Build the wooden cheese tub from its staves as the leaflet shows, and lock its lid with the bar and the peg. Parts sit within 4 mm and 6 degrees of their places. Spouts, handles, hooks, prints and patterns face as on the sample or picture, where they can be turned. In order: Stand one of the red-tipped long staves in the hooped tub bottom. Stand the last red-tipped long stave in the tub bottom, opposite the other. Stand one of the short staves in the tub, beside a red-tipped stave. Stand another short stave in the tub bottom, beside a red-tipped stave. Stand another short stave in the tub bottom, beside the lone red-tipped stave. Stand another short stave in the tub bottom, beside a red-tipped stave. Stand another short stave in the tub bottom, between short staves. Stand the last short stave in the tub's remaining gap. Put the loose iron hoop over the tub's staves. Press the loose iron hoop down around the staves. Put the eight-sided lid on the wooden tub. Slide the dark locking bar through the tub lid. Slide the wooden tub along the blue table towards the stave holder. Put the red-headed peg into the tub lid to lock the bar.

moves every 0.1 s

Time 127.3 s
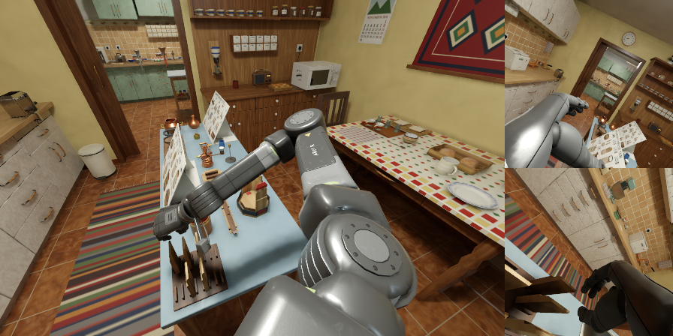C537 R439628336483592536405495469020t515529624i524564626m506564625r490540566l478539560e532553359 L395540299536528589586526457096t515512623i521394624m504394625r487393622l472396602e401604209 E445537

R485509479501495500500
R493506488500498500500
hold
R501499499
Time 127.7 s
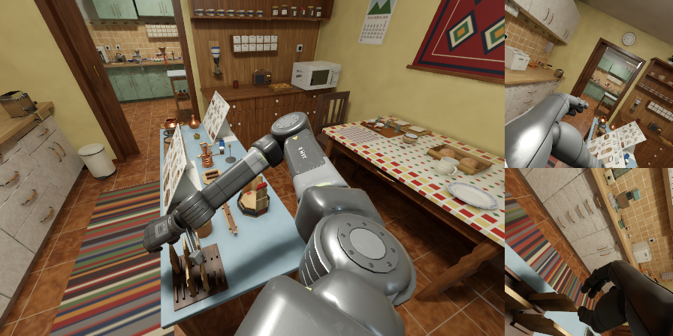C537 R434631329480591536408495462020t515529624i524564626m506564625r490540566l478539560e526556359 L395540299536528589586526457096t515512623i521394624m504394625r487393622l472396602e402604210 E445537

hold
hold
hold
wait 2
R500500500
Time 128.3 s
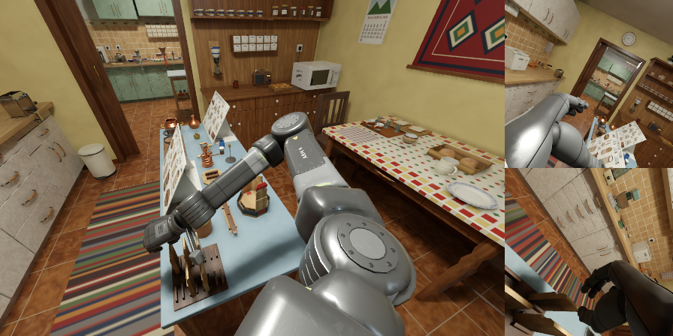C537 R434631329480591536408495462020t515529624i524564626m506564625r490540566l478539560e526556359 L395540299536528589586526457096t515512623i521394624m504394625r487393622l472396602e401604209 E445537

hold
R501499499
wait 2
R501504498
R501510498t500501501i500496500m500497500
